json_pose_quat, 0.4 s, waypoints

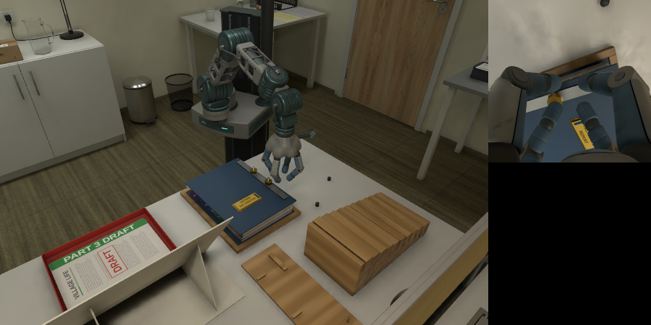R 405 468 874, 0 -1 -100, 100 4 0, 35, tips 0 -27 157, 28 0 157, 0 27 157, -27 0 157. Base. Camera 1258 833 1597, -69 -41 -59, -51 86 -1
{"arm": {"position": [0.405, 0.468, 0.874], "rotation": [0.000, 0.694, 0.720, -0.003], "gripper": 0.035, "thumb": [0.000, -0.027, 0.157], "index": [0.028, 0.000, 0.157], "middle": [0.000, 0.027, 0.157], "ring": [-0.027, 0.000, 0.157]}, "base": [0.000, 0.000, 0.000]}

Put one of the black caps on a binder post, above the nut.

{"arm": {"position": [0.388, 0.547, 0.848], "rotation": [-0.001, 0.694, 0.720, 0.001], "gripper": 0.011, "thumb": [0.000, -0.021, 0.155], "index": [0.018, 0.000, 0.154], "middle": [0.000, 0.018, 0.153], "ring": [-0.017, 0.000, 0.154]}}
